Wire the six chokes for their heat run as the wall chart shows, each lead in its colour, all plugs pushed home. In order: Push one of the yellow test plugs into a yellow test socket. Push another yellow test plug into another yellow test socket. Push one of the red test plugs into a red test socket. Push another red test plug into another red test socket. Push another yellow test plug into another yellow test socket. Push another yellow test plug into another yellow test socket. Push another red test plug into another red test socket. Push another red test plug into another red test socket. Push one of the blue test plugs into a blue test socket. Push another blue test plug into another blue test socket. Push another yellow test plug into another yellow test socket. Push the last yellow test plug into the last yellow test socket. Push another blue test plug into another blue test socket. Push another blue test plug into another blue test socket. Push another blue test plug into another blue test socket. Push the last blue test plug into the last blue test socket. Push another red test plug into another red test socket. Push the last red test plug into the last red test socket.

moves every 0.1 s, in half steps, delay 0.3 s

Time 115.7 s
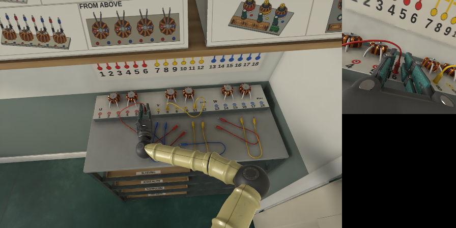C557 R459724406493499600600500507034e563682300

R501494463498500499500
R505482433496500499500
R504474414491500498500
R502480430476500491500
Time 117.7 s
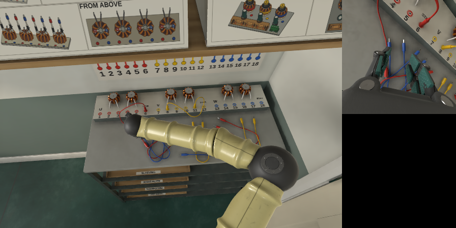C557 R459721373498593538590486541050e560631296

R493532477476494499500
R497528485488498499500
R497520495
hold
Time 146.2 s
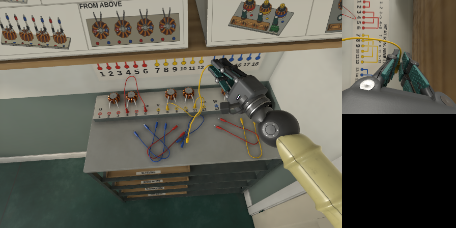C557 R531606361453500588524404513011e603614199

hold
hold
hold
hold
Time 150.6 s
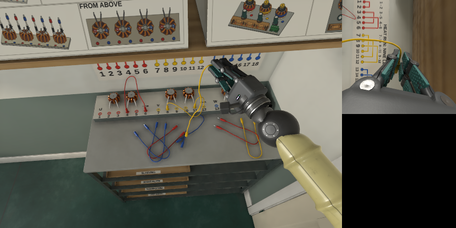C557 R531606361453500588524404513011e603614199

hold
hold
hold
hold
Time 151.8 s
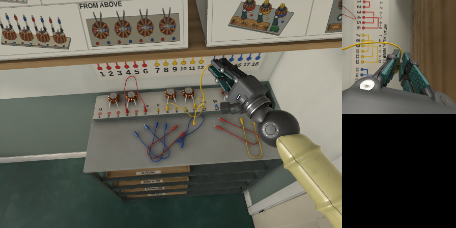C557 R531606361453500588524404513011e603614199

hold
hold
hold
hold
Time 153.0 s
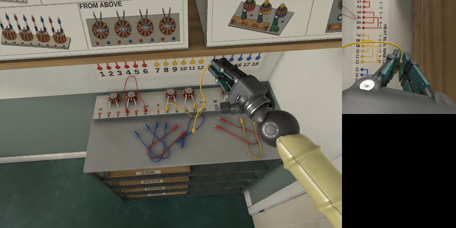C557 R531606361453500588524404513011e603614199

hold
hold
hold
hold
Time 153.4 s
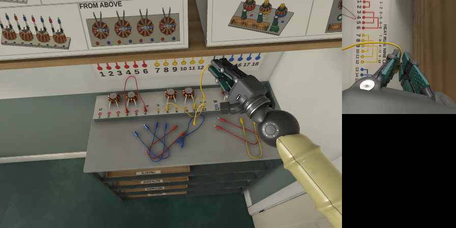C557 R531606361453500588524404513011e603614199

hold
hold
hold
hold
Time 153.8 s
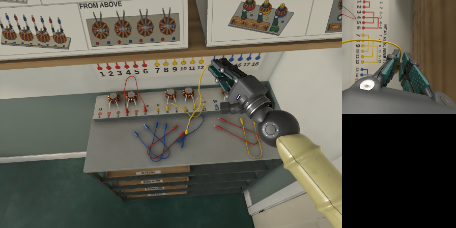C557 R531606361453500588524404513011e603614199

hold
hold
hold
hold
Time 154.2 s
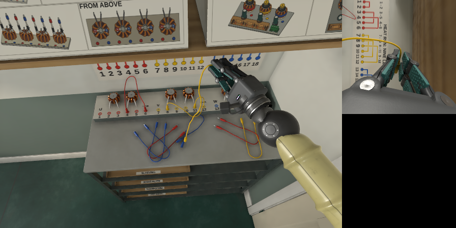C557 R531606361453500588524404513011e603614199

hold
hold
hold
hold
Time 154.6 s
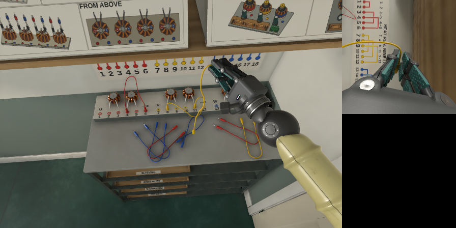C557 R531606361453500588524404513011e603614199

hold
hold
hold
hold
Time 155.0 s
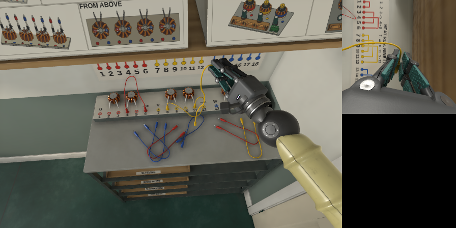C557 R531606361453500588524404513011e603614199

hold
hold
hold
hold
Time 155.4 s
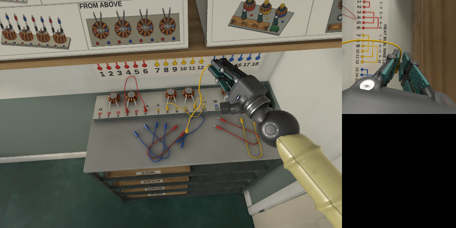C557 R531606361453500588524404513011e603614199

hold
hold
hold
hold
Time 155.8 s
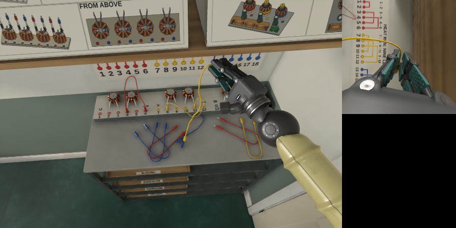C557 R531606361453500588524404513011e603614199

hold
hold
hold
hold
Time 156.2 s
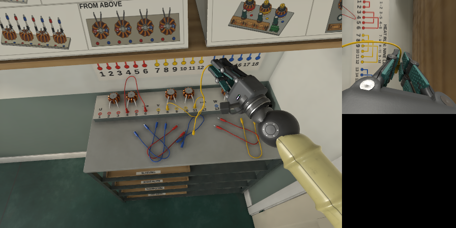C557 R531606361453500588524404513011e603614199

hold
hold
hold
hold
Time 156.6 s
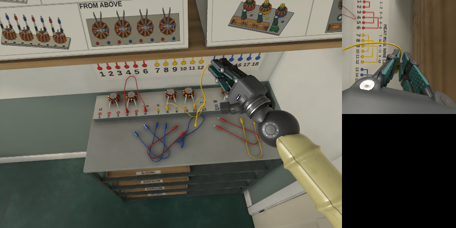C557 R531606361453500588524404513011e603614199

hold
hold
hold
hold
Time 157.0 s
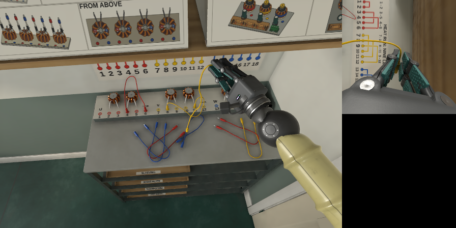C557 R531606361453500588524404513011e603614199

hold
hold
hold
hold
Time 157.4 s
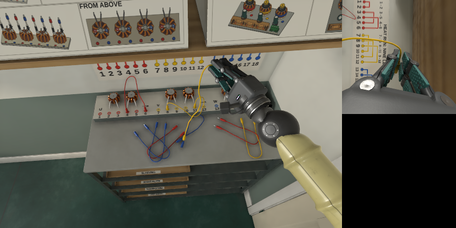C557 R531606361453500588524404513011e603614199

hold
hold
hold
hold
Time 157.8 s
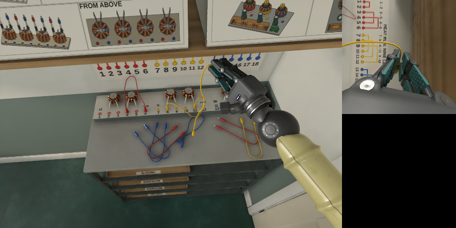C557 R531606361453500588524404513011e603614199

hold
hold
hold
hold
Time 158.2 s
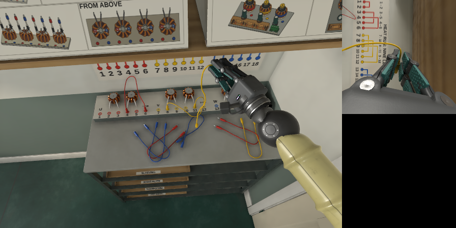C557 R531606361453500588524404513011e603614199

hold
hold
hold
hold
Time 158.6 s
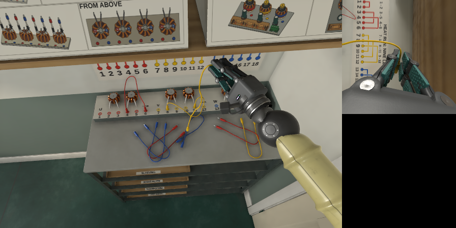C557 R531606361453500588524404513011e603614199

hold
hold
hold
hold
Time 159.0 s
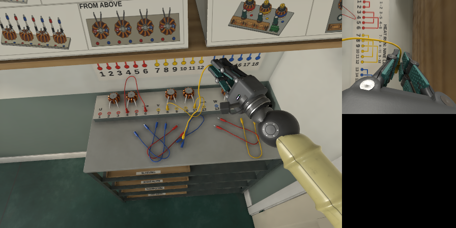C557 R531606361453500588524404513011e603614199

hold
hold
hold
hold
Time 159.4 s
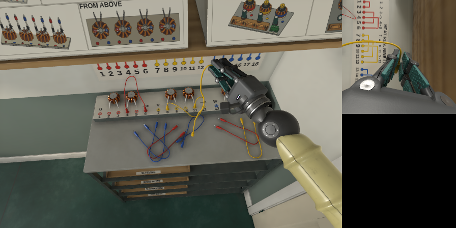C557 R531606361453500588524404513011e603614199

R481504498
R460508496500500503500
R427514496499502507500
R403522494499502512500e463432521
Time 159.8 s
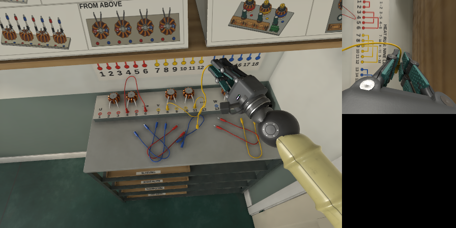C557 R531606361453500588524404513011e603614199

R385526494499504520500e456424534
R381526493499504527500
R384526492496506530500
R385528494497506533500
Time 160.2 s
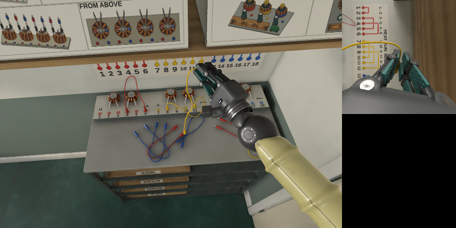C557 R517609360454498589529405513011e598605202

R385528494498506534500
R387528495497506533500e442456589
R387528495496506535500e432454596
R384526492496506535500e425460604
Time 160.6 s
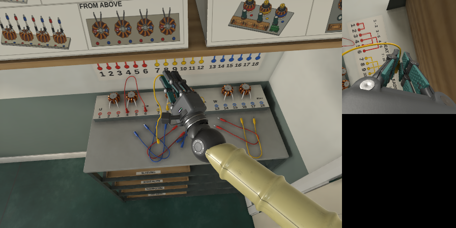C557 R495614358458491590547413513011e587591214

R384526492496506535500e420466610
R385528494496506535500e414474613
R385528494494506533500e405482614
R384528492494504533500e401490613
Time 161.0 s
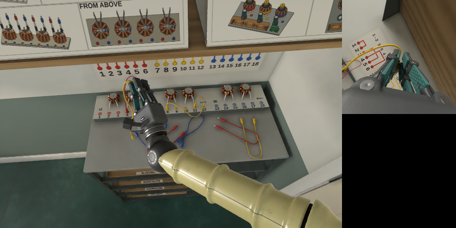C557 R468620356467484593571431513011e573581234

R384528492494504533500e396500612
R387534495494504533500e394512612
R397550498494504533500e398530613
R412570502494504533500e405550614
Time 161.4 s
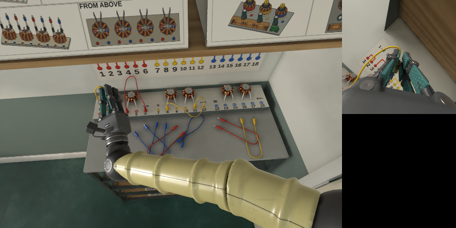C557 R443626354475481595587452513011e552577258

R439592506494504533500e426570610
R467606512494502531500e452586600
R498614516493502525500e478590582
R522614520492502519500e502586562
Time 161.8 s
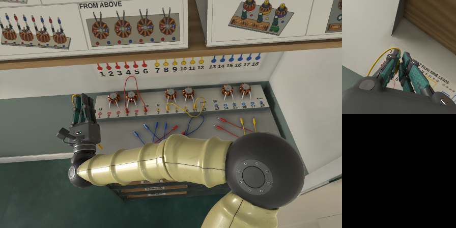C557 R421637354483482597596477512011e530582282

R550600530493502512500e530570536
R574582538492502504500e554552509
R595560542492502501500e579532484
R608538544492502501500e593520464
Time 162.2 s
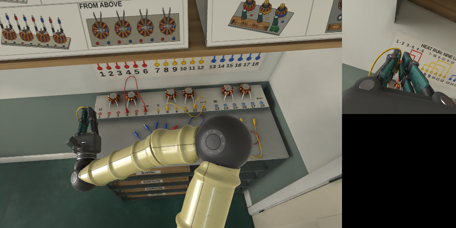C557 R418658356488484598599495511011e524601300

R611526547492502501500e596512453
R612524548491502498500e594512449
R612524548493502499500e588512447
R611524547492502501500
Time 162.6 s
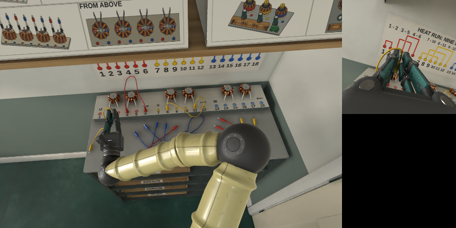C557 R438675366491490599600499509011e539609298

R603530551492502501500
R589542558494502501500
R559564564496502499500e519540508
R528580568496502499500e491550537
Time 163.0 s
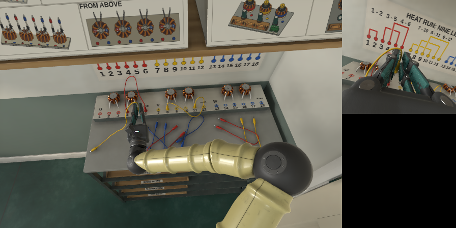C557 R462681377492495600600500508011e558613288

R504590572e475560554
R494596572e464568561
R494590566e464566556
R494576556e471558543
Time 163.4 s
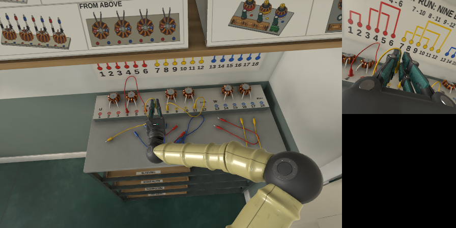C557 R476693391493499600600500507011e564621288

R493552538e479542529
R495530522e486524517
R494512511
hold
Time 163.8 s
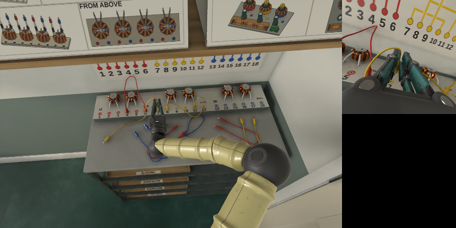C557 R476711404494499600600500506011e557635299

hold
hold
hold
hold
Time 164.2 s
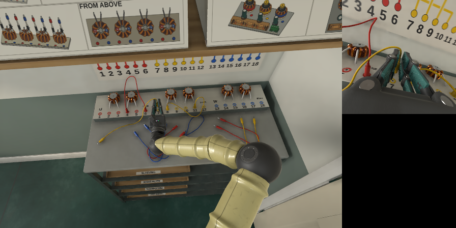C557 R475717409494499600600500506011e555639302

hold
hold
hold
hold
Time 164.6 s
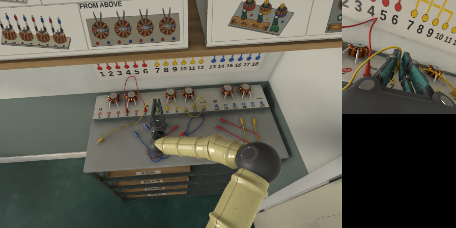C557 R475717409494500600600500506011e555639302

hold
hold
hold
hold
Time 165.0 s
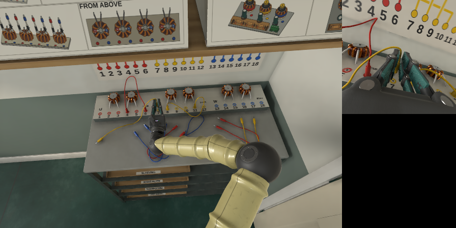C557 R475717409494500600600500506011e555639302

hold
hold
hold
hold
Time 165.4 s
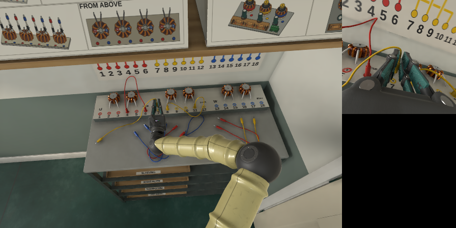C557 R475717409494500600600500506011e555639302

hold
hold
hold
hold
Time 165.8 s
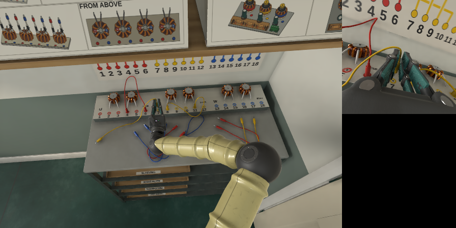C557 R475717409494500600600500506011e555639302

hold
hold
hold
hold
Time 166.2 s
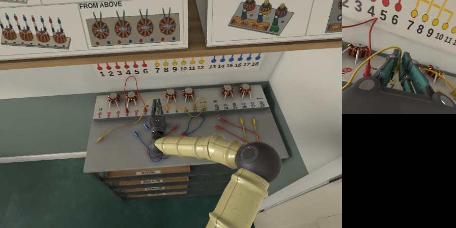C557 R475717409494500600600500506011e555639302

hold
hold
hold
hold
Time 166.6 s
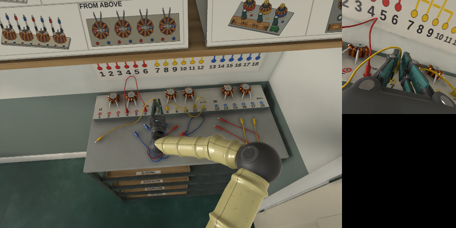C557 R475717409494500600600500506011e555639302

hold
hold
hold
hold
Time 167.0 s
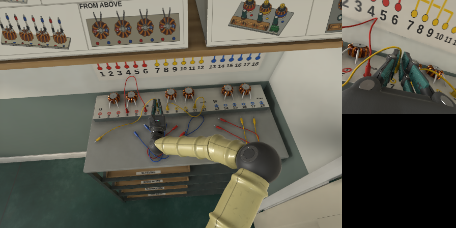C557 R475717409494500600600500506011e555639302

hold
hold
hold
hold
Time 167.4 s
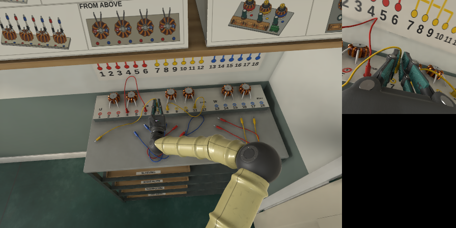C557 R475717409494500600600500506011e555639302

hold
hold
hold
hold
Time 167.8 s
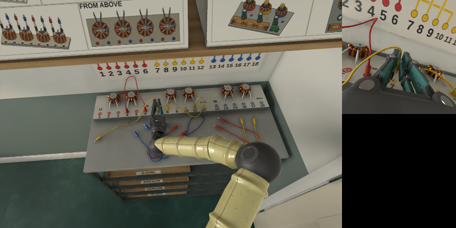C557 R475717409494500600600500506011e555639302

hold
hold
R500502497
R501504496
